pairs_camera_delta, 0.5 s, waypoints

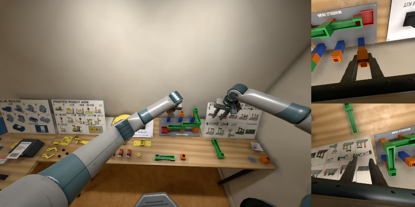R 444 98 746, 7 61 79, -92 -27 29, 38. L 116 66 846, 1 37 93, -100 -2 1, 31. Base. Camera 813, 0 -72 -69

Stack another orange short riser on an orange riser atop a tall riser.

R: position x=+132 y=+99 z=-30 rotation rx=-3.3 ry=+18.7 rz=+20.8 grip=+44 | L: position x=+5 y=-33 z=+21 rotation rx=+0.4 ry=+0.8 rz=+0.1 grip=-31 | base forward=+0 left=+0 turn_left=+0.0
